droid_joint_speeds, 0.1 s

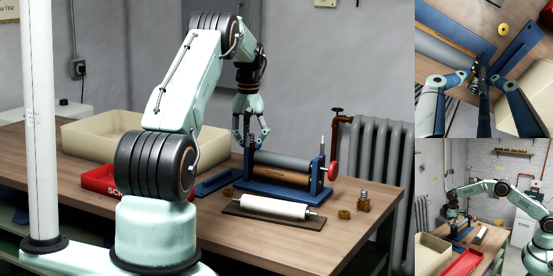R joints -6 51 58 -1 68 -76, 649 72 126, -1 0 -100, 13 99 0, 16, tips 0 -33 146, 5 5 146, -6 5 145. Torso joints 319. Base. Camera -835 -469 638, 87 39 -30, 41 -91 0

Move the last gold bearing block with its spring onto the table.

[0.00, 0.00, 0.00, 0.00, 0.00, 0.00, 0.90, 0.000, 0.000, 0.000, 0.000, 0.000, 0.000, 0.000, 0.000, 0.000, 0.000, 0.000, 0.000, 0.00]
